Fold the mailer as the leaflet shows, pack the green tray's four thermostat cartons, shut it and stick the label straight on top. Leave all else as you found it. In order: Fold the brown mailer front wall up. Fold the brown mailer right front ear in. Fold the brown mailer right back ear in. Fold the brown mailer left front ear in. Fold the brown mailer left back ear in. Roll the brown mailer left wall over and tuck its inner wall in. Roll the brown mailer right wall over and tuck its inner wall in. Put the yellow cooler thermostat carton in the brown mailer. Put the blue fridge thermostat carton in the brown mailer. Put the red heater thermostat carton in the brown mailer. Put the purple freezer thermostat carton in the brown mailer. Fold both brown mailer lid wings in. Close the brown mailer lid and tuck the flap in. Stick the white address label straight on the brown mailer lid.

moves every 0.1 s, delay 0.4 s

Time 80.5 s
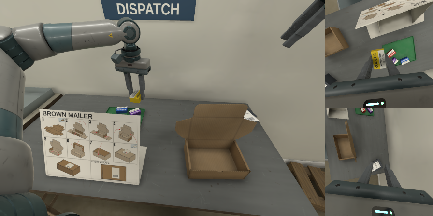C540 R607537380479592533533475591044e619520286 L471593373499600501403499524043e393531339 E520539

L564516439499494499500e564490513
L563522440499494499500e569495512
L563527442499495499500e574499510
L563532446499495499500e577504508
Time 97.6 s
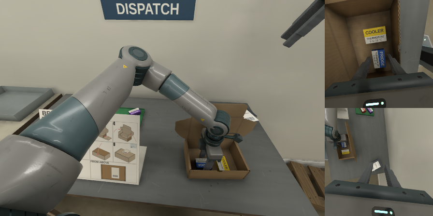C540 R607537380479592533533475591044e618520286 L544654329500600500500500400065e473546351 E520539

L426461497500493500500
L417481506500493500500e417486500
L416495517499493501500e413498499
L422505534499493501500e416509497
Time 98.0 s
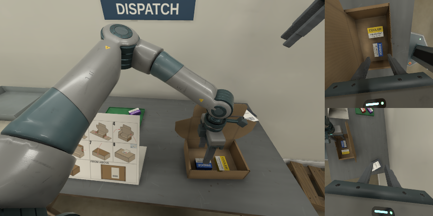C540 R607537380479592533533475591044e618520286 L538632328500600501502501400065e463530350 E520539

L432510550499493501500e422516495
L441512563500493501500
L448512570500492501500
L450512572500492501500
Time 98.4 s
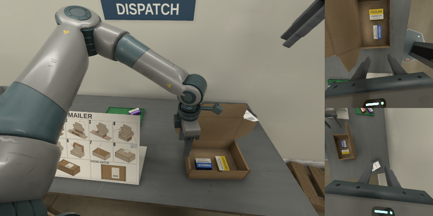C540 R607537380479592533533475591044e618520286 L515622329501600501509501400065e438523350 E520539

L449511572500492501500e458520492
L446510571501493500500e462518491
L443510569501493500500e467516491
L440511566501493501500
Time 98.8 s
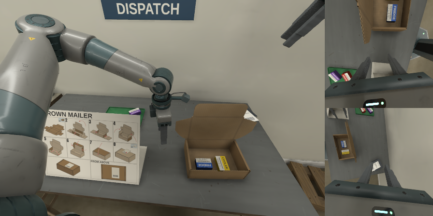C540 R607536380479592533533475591044e618520286 L495625347501600500517500401065e415528348 E520539

L438513563501493501500
L438517561501494501500
L440521557502495500500
L451525545e491519499
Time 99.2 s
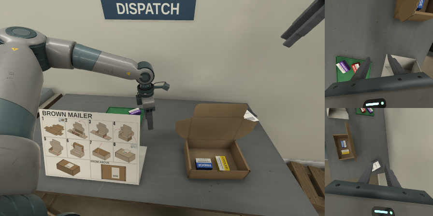C540 R607536380479592533533475591044e618520286 L478629370501600499525499403065e401534344 E520539

L465526531502498501500
L482519516501499501500
L493510506
hold
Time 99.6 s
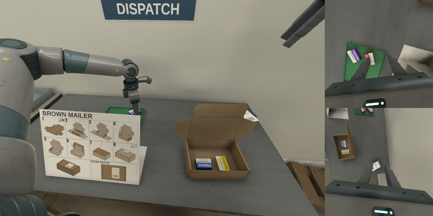C540 R607537380479592533533475591044e619520286 L458634390501600499532499405065e392541342 E520539

hold
hold
hold
hold
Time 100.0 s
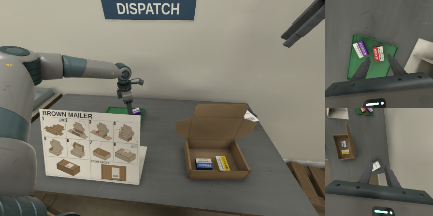C540 R607537380479592533533475591044e619520286 L449641398500600500534500406065e391544341 E520539

L502498499
hold
L502498498
hold
hold
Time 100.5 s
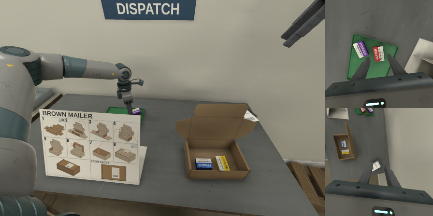C540 R607537380479592533533475591044e619520286 L449641398500600500534500406065e391545341 E520539

hold
L500518499
L500535499
L500544499
L500538499
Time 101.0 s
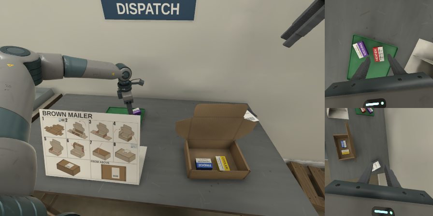C540 R607537380479592533533475591044e619520286 L450641398500600500534500406065e391544342 E520539

L500527499
L500517499501500500496
hold
L501503499500500500496
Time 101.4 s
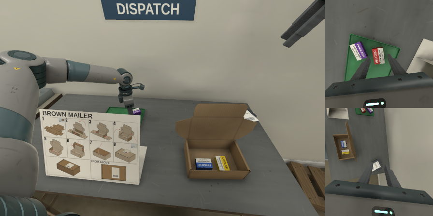C540 R607537380479592533533475591044e619520286 L450649398500600500534500406065e392549343 E520539

hold
L500499498500500500496
hold
L500498498500500500496
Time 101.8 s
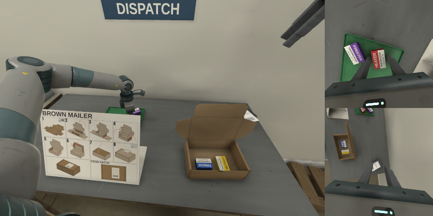C540 R607537380479592533533475591044e619520286 L450657398500600500534500406061e394552344 E520539

hold
L500499499500500500496
hold
L501499499501500500496
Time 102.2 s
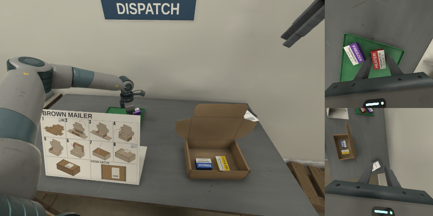C540 R607537380479592533533475591044e619520286 L450657398500600500534500406053e394553344 E520539

hold
L500497499500500500496
L500492499
L501482498500500500496
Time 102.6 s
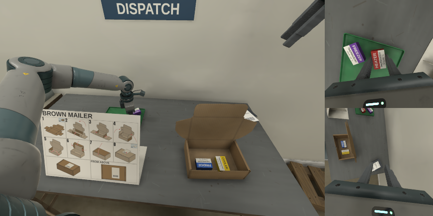C540 R607537380479592533533475591044e619520286 L449657398500600500534500406045e394553344 E520539

L505460493500500500505e498480497
L511440485e494470493
L520428473500502500500e495463492
L528429461500504500500e497464492
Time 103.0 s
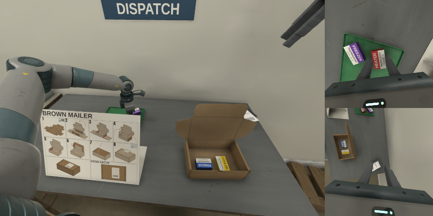C540 R607537380479592533533475591044e619520286 L449657398500600500534500406043e394552344 E520539

L536436451500506500500e502466494
L541444445499506501500
L545452440499506500500
L548459437499506500500
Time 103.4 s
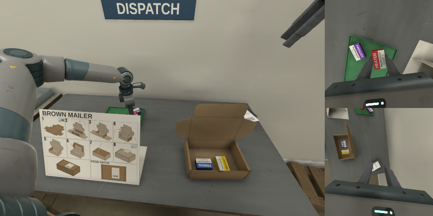C540 R607537380479592533533475591044e619520286 L452642394500600501534500406043e391544341 E520539

L551466434499506500500e529474506
L554473433499506500500e537474509
L557480433499506500500e546474511
L559488433499506500500e553478514
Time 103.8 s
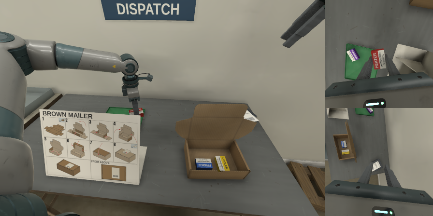C540 R607537380479592533533475591044e619520286 L464623379500600501528501404043e391534339 E520539

L562496434499506500500e562480515
L564503436499507500500
L567510440499507499500
L570515445499506499500e585498514
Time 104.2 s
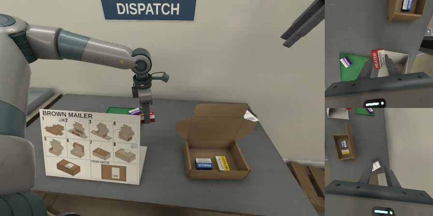C540 R607537380479592533533475591044e618520286 L481613358500600501521501402043e400525341 E520539

L574517453499506499500e590503510
L578518461499506499500e593507505
L582514472499506499500e591511500
L585511482500506499500
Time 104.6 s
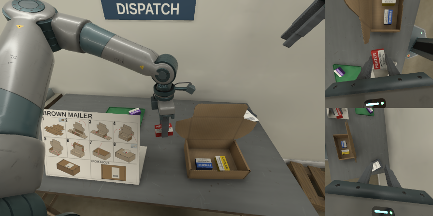C540 R607537380479592533533475591044e618520286 L501613339499600501514501401043e421519346 E520539

L587507493500506499500
L587509501500506499500
L581519508500505499500
L572532512500504499500
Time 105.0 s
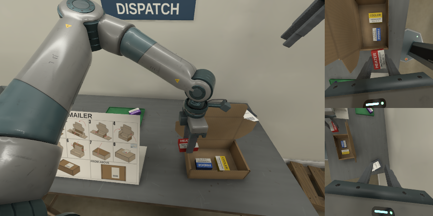C540 R607537380479592533533475591044e618520286 L525619326499600500508500400043e450519348 E520539

L550540511
L529539508
L511528504
L503514502501500498500
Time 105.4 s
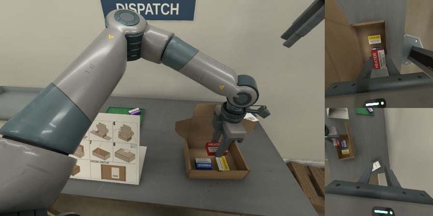C540 R607537380479592533533475591044e618520286 L552622325499600500501500400043e476526346 E520539

hold
hold
L499500500
hold
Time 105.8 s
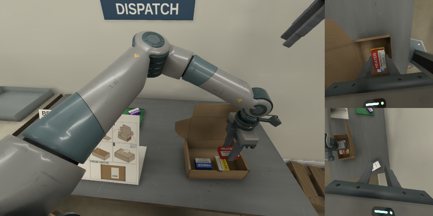C540 R606537380479592533533475591044e618520286 L565634328499600500499500400043e487537344 E520539

hold
hold
L497499500
hold
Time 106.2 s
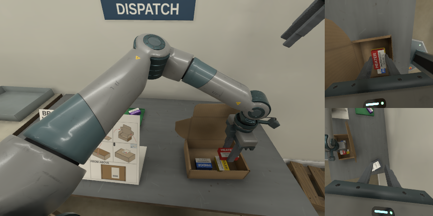C540 R606537380479592533533475591044e618520286 L566636328500600500499500400043e488538344 E520539

L497499500
hold
hold
hold
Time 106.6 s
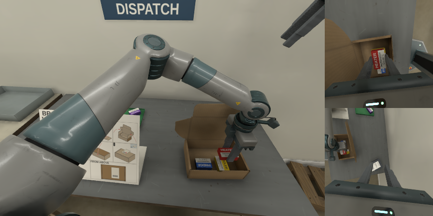C540 R606537380479592533533475591044e618520286 L566636329500600500499500400043e488538344 E520539

L499518499e505511500
L499534499
L498542499
L499536499
L499525500
L499516499
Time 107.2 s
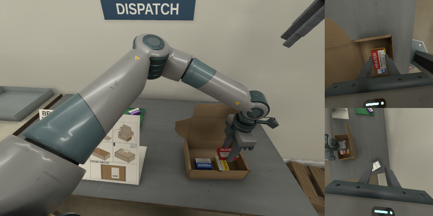C540 R606537380479592533533475591044e618520286 L565636329500600500499500400043e487538344 E520539

L498508500
L499503499500500500517
hold
hold
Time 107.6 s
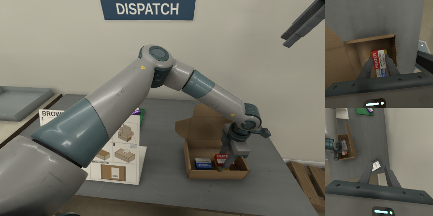C540 R606537380479592533533475591044e618520286 L565649329500600500499500400043e490545344 E520539

hold
L499497499
L498485499
L497468499500500500506
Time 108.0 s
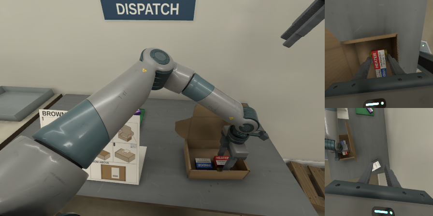C540 R607537380479592533533475591044e618520286 L565651329500600500499500400060e490547345 E520539

L489446498
L477430496
L459426494500497500500e456446505
L443430493500494500500
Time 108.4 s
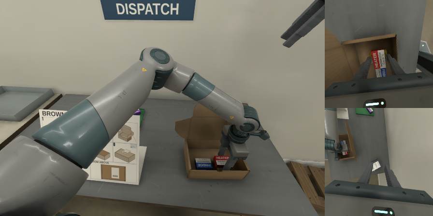C540 R606537380479592533533475591044e618520286 L565650329500600500499500400061e490546345 E520539

L429441493500492500500
L420450495499491500500
L414461501499490501500e416470505
L411469508499490501500e411477502
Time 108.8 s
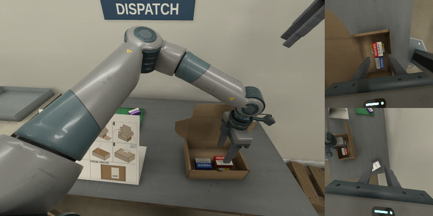C540 R606537380479592533533475591044e618520286 L558629328500600500501500400066e482533345 E520539

L412478520499490501500e409487499
L415486533500490501500
L424496549500490501500
L433504562500490501500
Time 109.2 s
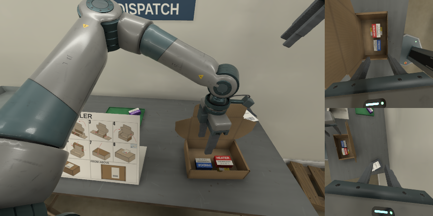C540 R607537380479592533533475591044e618520286 L534613327501600501511500401066e459518347 E520539

L443512573499490501500e442525499
L451517578500491501500
L456519581500491501500
L458521581501490501500
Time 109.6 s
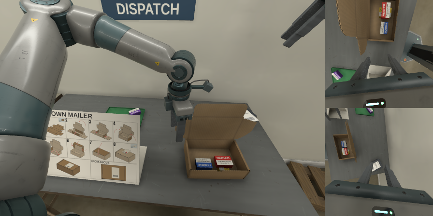C540 R607536380479592533533475591044e618520286 L508608338501600501521500402066e430515346 E520539

L456521581501490501500
L454520581501490501500e487524503
L450519579501490501500e491522503
L447519576501490501500e493522503
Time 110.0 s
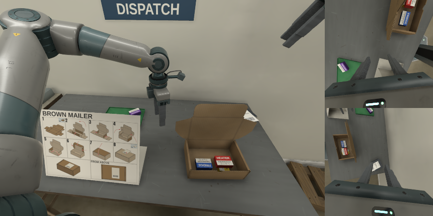C540 R607537380479592533533475591044e618520286 L492614362501600499531499405066e412524345 E520539

L444520573502491501500e495524504
L442524570502491500500e499526506
L442532566502492500500
L445540559501494500500
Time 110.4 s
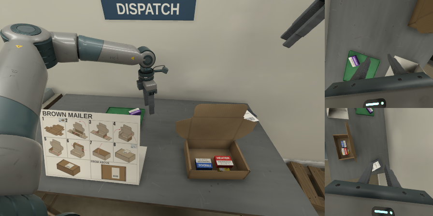C540 R607537380479592533533475591044e619520286 L477620388500600499542499409066e406532346 E520539

L458544543501496501500
L473541527
L488529512
hold
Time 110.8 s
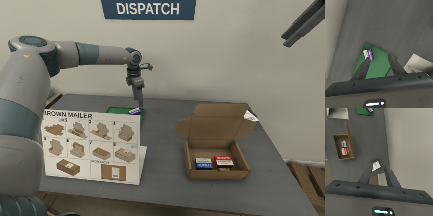C540 R607536380479592533533475591044e619520286 L459628410501600499550499413066e404539347 E520539

hold
hold
hold
L500499499
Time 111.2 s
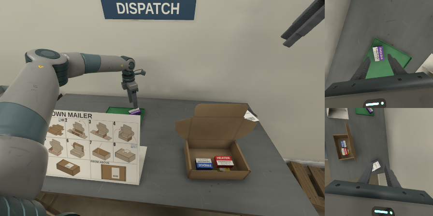C540 R607536380479592533533475591044e618520285 L450641419500600499552499415066e406548349 E520539

hold
hold
L502498498
hold
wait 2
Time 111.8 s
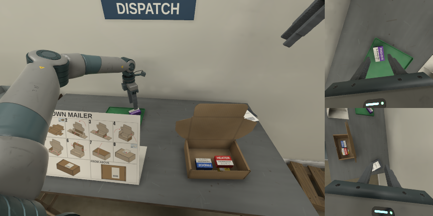C540 R607536380479592533533475591044e618520286 L450641419500600500552500415066e406549349 E520539

hold
L500517498
L500534498
L500543498
L500538499
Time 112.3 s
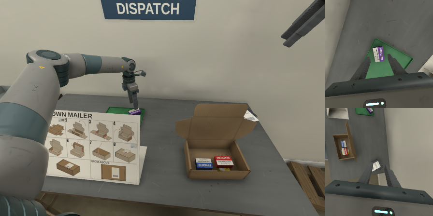C540 R607536380479592533533475591044e618520286 L450641419500600500552500415066e406549349 E520539

L500527499
L500517499501500500496
hold
L500503499501500500496
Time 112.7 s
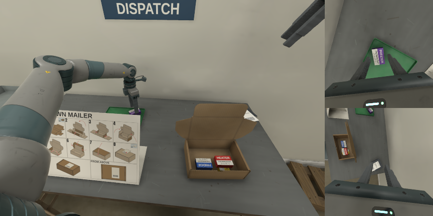C540 R607536380479592533533475591044e618520286 L450651419500600499552500415066e407554350 E520539

L500500498
L500499498500500500496
hold
L500498499500500500496
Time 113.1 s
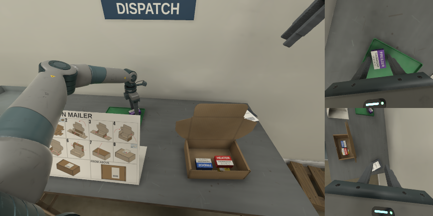C540 R607536380479592533533475591044e618520286 L450657419500600500552500415058e409558351 E520539

hold
L500499499500500500496
hold
L501499498500500500496
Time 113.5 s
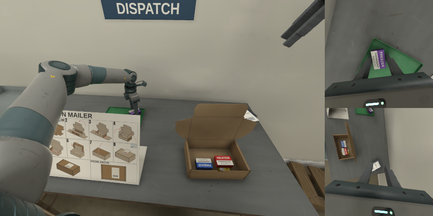C540 R607536380479592533533475591044e618520286 L450657419500600500552500415050e408558350 E520539

hold
L501498498500500500496
hold
L500497499500500500496
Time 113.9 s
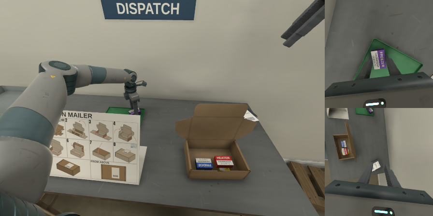C540 R607536380479592533533475591044e618520286 L450657419500600500552500415044e408558351 E520539

L500492499500500500505
L501483497
L508463488e495478497
L516446475500501500500e490464494
L526439459500504500500
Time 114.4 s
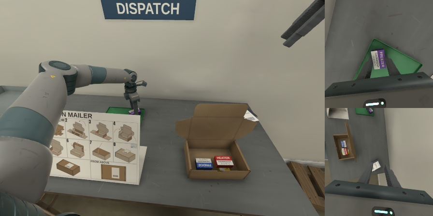C540 R607536380479592533533475591044e618520286 L451657419500600500552500415043e409558351 E520539

L533442447500507500500
L538451438499509500500
L542459433499510500500
L543466429499510500500
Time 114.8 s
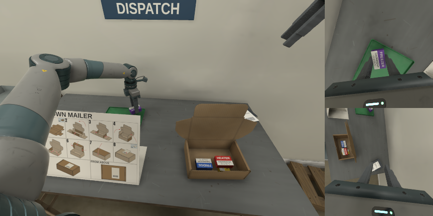C540 R607537380479592533533475591044e619520285 L454646415500600500552500414043e406552349 E520539

L543471426499510500500e504476496
L542476424499510500500e509478498
L542481422499511500500e513480500
L541487420499511500500e519483503
